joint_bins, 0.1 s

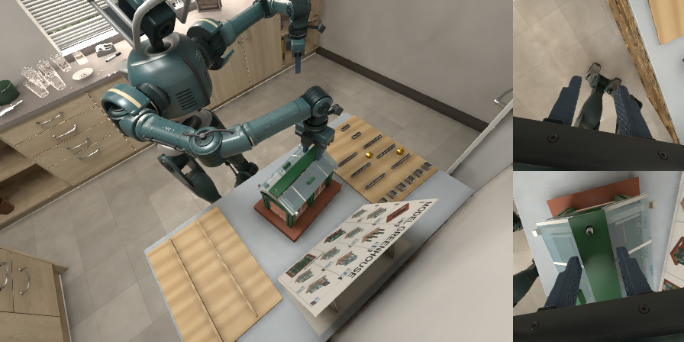R joints 89 4 -82 55 -96 96 -23, 565 -11 1021, 0 0 -100, 96 -27 0, 43. L joints 105 74 -87 118 102 -103 -112, 370 329 1092, 0 0 -100, 40 -92 0, 40. Torso joints 423. Base. Camera 710 -500 1641, -37 46 -81, 87 47 -13

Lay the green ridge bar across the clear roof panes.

128 128 128 128 128 128 128 116 128 128 128 128 128 128 128 94 128 128 128 128
